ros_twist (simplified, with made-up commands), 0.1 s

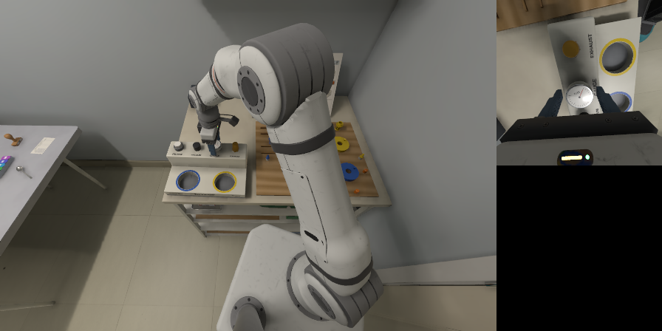R 382 457 137, 0 0 -100, -97 -24 0, 66. Base. Head 20 57. Camera -11 175 717, 51 19 -84, 35 -94 0

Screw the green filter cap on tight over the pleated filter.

twist: {linear: {x: 0.015, y: -0.035, z: 0.119}, angular: {x: 0.00, y: 0.01, z: 0.25}}
gripper: {position: 0.069}
cmd_vel: {linear: {x: 0.000, y: 0.000}, angular: {z: 0.00}}
head: {pan: 0.00, tilt: 0.00}
